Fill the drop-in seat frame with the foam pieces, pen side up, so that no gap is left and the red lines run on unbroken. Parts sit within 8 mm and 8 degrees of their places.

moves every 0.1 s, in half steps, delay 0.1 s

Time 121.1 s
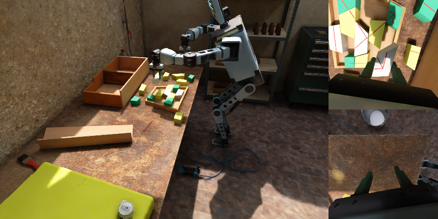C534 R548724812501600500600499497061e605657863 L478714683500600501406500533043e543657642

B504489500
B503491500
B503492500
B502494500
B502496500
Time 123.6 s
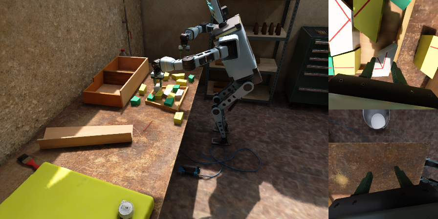C534 R547724820501600500600499497061e604657871 L479739694501600501405500532043e543669653

L501512502500498500518
hold
L501502502
hold
hold
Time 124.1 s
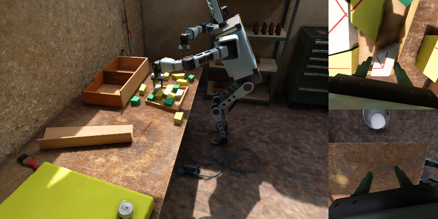C534 R547724820501600500600499497061e604657871 L479742694500600501405500530061e542670654

hold
R510500506 L499482498
R522500513 L500464500
R543500527 L504450505500502500500
R558500538 L511454511499508498511
R550500532 L531470535499518498500
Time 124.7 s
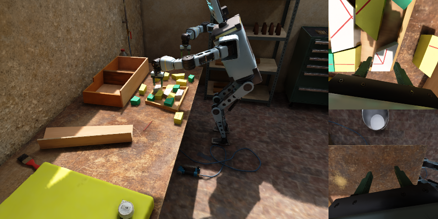C534 R551724823501600500600499497061e608657874 L479736695500600501405500531061e542668653

R530500519 L550490561500530500500
R513500509 L568502581500542500500e499496502
L580502594500550500500
L589500602500552500500
L589500602499552498500
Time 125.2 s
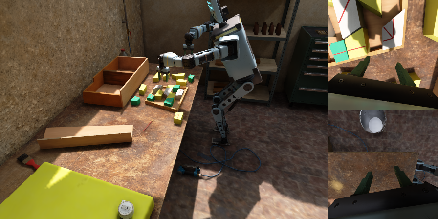C534 R559724828501600500600499497061e616657878 L493732712500600501419500558072e542666653

L586500601499552498500e488502545
L586500601502552499500e486500554
L586500601502552499500e488502560
L586500599500552500500e489506572
L578498593500548500500e492506575
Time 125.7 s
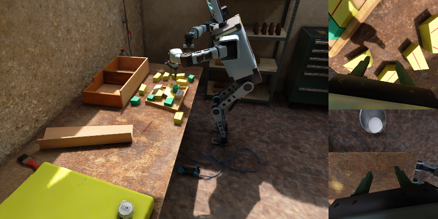C534 R559724828501600500600499497061e616657878 L517732739500600500455500590072e539667665

L566500579501540498500e495504566
L546508552501526498500
L524514527500514500500
L509512510
hold
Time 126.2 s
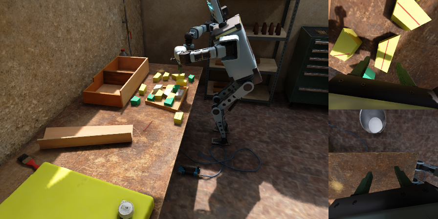C534 R559724828501600500600499497061e616657878 L532733756501600500485500599072e538669680

hold
hold
hold
L492512500
L485524498
L485532498
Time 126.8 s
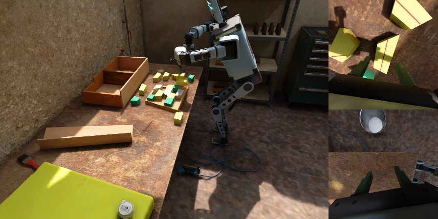C534 R559724828501600500600499497061e616657878 L531736756501600500485500599072e538669680

L489530499
L496526501
L500520500
L500512500
hold
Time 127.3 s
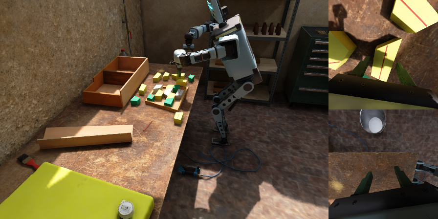C534 R559724828501600500600499497061e616657878 L529743756501600500486500599072e539673681

hold
L500500500500500500475
hold
hold
hold
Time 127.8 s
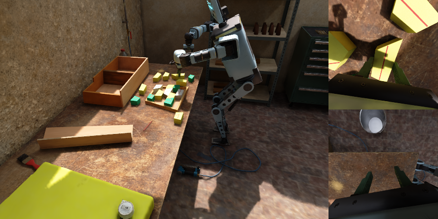C534 R559724828501600500600499497061e616657878 L529743756501600500486500599052e539674681

hold
hold
hold
L498486492500504500500
L493468481500512500500
L480438458500528500500
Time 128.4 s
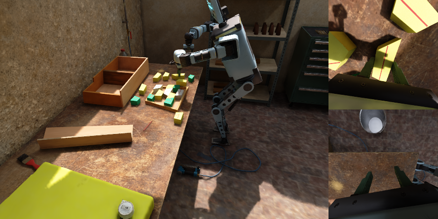C534 R559724828501600500600499497061e616657878 L529742756501600500487500599048e539673680

L468420430500544500500e493446431
L456428408500556500500e501446415
L448452396500564500500e510462410
L441476392499570498500e516478417
L439494392499572498500e520490424
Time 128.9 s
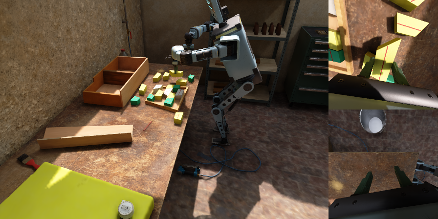C534 R559724828501600500600499497061e616657878 L520725736500600501528499596047e539662662

R500500500 L438500395500570500500e522490431
L434500396500570500500
L432500398500572500500
L428500400500572500500
L427502402498570501500
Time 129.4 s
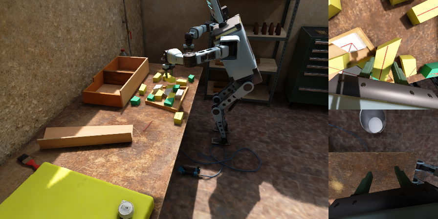C534 R559724828501600500600499497061e616657878 L502724708501600501581499559047e545660644

L424500405498570501500e508494485
L422500407501570502500e501494496
L421498412501568502500e496498507
L430500422498562501500e491502519
L438500434498554501500e489502526
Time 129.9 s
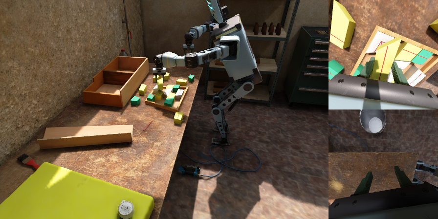C534 R559724828501600500600499497061e616657878 L482724683501600501600499500047e546659641

L457502458498538501500
L476500480501522502500
L490500493
L498500499
hold
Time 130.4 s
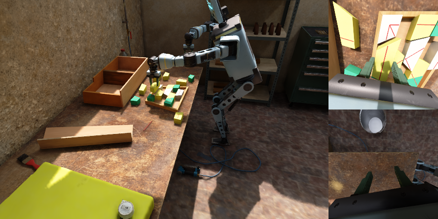C534 R559724828501600500600499497061e616657878 L472724672500600501595500470047e544660646

hold
hold
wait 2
L500506500
L502514499498500499500
L502520499
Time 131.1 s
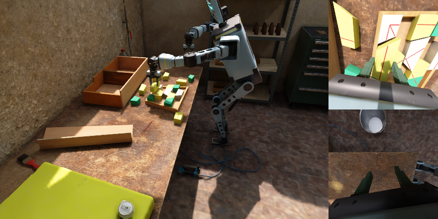C534 R559724828501600500600499497061e616657878 L472725672500600501595500470047e544660646

L500520500
L498518499
L500518500
L501526502
L501532502500502500500
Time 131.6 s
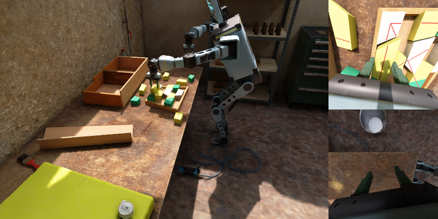C534 R559724828501600500600499497061e616657878 L472729672501600500595499470047e544662647

L500530500
L499526498
L500520500
L498514501
L498510501500498500500
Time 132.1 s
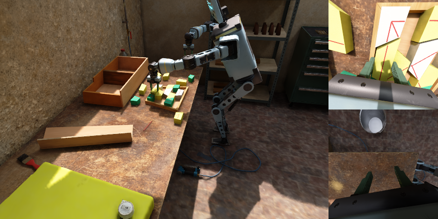C534 R559724828501600500600499497061e616657878 L472737673501600500595499469047e543666649

L498508501500498500511
hold
L500504500
hold
hold
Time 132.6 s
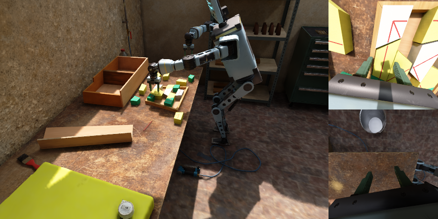C534 R559724828501600500600499497061e616657878 L472739673501600500595499470058e543667650

hold
L500484500
L501466498
L508464485
L519476466500500500516
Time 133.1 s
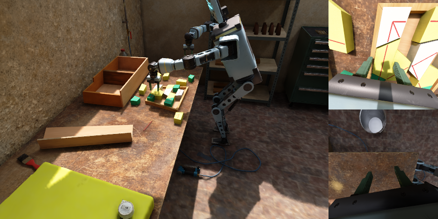C534 R559724828501600500600499497061e616657878 L472736673500600500595500470058e543665649

L534488435e533482431
L549496407500498500500e548482412
L559500390
L562500385502498499500
L563500383502496499500
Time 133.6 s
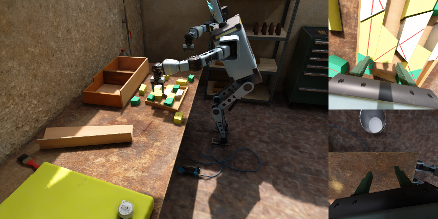C534 R559724828501600500600499497061e616657878 L482732653500600500596500471074e554661630

L563500383
L562500385500498500500
L562500385500498500500
L563500383500498500500
L561500383500498500500
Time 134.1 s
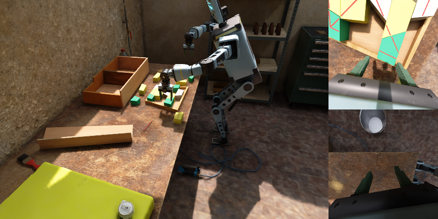C534 R559724828501600500600499497061e616657878 L497732625500600500596501473074e573659611

L563502383500498500500
L562502387500498500500
L556500395500498500500
L548500410500498500500
L532506437500498500500
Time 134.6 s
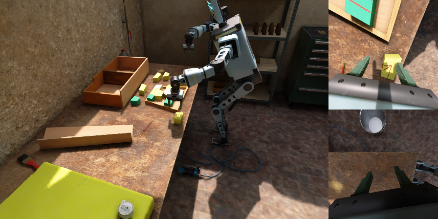C534 R559724828501600500600499497061e616657878 L515732592499600501597501475074e588656602

L518514466
L505512488
hold
hold
hold
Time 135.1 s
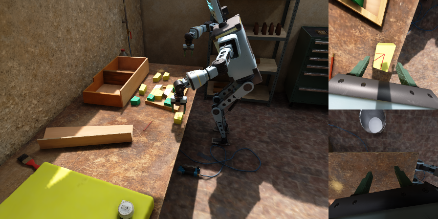C534 R559724828501600500600499497061e616657878 L519734582499600501597501476074e591656601

hold
hold
L499500502
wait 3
L500512500
L500524500
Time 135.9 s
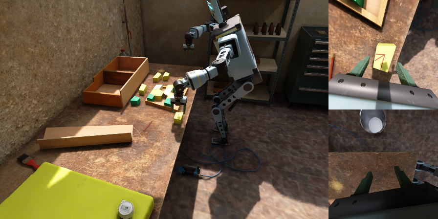C534 R559724828501600500600499497061e616657878 L519734583499600501597501476074e591656602

L500530500
L500528500
L500524500
L500518500
L500510500
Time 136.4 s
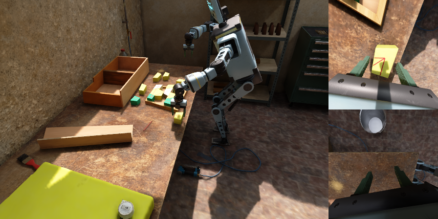C534 R559724828501600500600499497061e616657878 L519741583499600501597501476074e588658602

hold
hold
L502500499499498498474
hold
L500500500500500500500
hold
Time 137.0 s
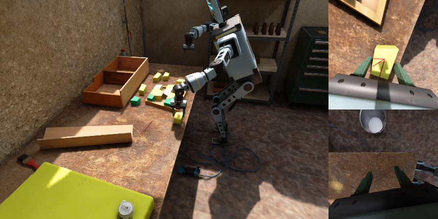C534 R559724828501600500600499497061e616657878 L519743583500600501597500477058e588658603

hold
hold
hold
hold
L500486508
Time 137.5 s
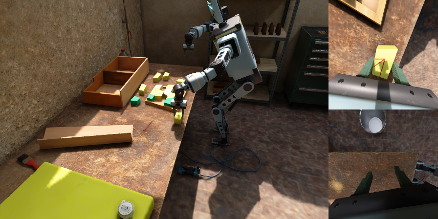C534 R559724828501600500600499497061e616657878 L519743583499600501597501477049e588658603

L502466520
L506436550
L510418582
L515428606
L515452620502502499500
